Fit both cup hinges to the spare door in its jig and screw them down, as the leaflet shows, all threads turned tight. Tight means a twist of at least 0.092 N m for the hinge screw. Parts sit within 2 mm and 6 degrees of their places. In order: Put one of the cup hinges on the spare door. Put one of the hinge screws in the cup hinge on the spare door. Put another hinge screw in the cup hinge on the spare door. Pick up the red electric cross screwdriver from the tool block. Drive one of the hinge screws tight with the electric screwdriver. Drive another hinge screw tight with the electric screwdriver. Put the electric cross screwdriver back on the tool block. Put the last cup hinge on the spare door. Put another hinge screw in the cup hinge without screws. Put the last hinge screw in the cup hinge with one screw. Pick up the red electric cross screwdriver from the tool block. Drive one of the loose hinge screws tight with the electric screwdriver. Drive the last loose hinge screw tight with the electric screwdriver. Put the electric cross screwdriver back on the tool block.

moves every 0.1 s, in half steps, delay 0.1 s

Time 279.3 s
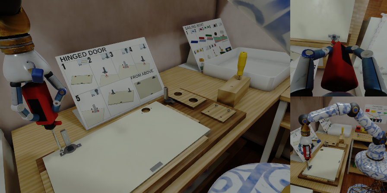C528 R433558342498600501403498475041t500475645i522516646m472517646e509479313

R500512500t498519492
Rt498519492
Rt498519492
Rt498519492
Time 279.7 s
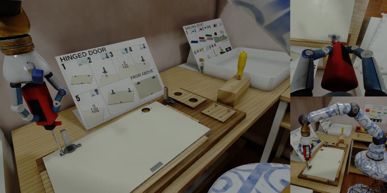C528 R433558342498600501403498475041t500475645i522516646m472518646e509479313

R501510503498502499500t498519491
Rt498519491i467489482
R501510503t498519491
Rt498519492
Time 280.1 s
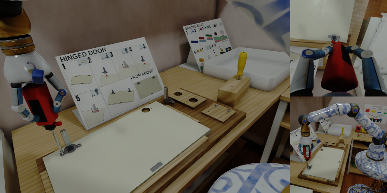C528 R433558343498600500403498476041t500475645i522516646m472517646e509480313

R500510500501502498500t498519492
R500512500t498519492
Rt498519491
Rt498519492
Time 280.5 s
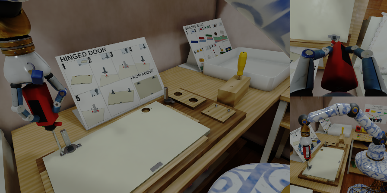C528 R433559343498600500403498477041t500475645i522516646m472517646e508480313

Rt498519492
R500512500t498519492
Rt498519491
Rt498519491
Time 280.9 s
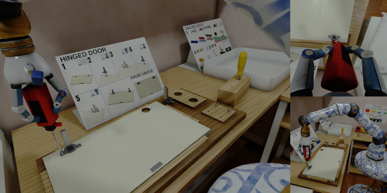C528 R433559343498600500403498477041t500475645i522516646m472517646e508480313

Rt498518491
R502510501500502500500t498518492
R502512501t498518492
Rt498518492
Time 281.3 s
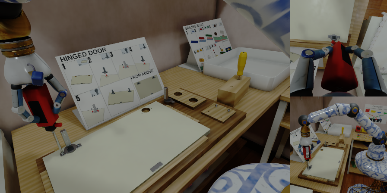C528 R433559343498600500403498477041t500475645i522516646m472517646e508480313

Rt498518492
Rt498518492
Rt498518492m540479474
R500510500t498518492
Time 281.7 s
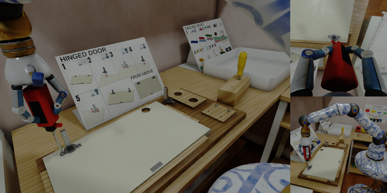C528 R433560343498600500403498478041t500475645i522516646m472517646e509480313

Rt498518492
R500510500t498518492
R500510500501502498500t498518492i467490482
Rt498518492
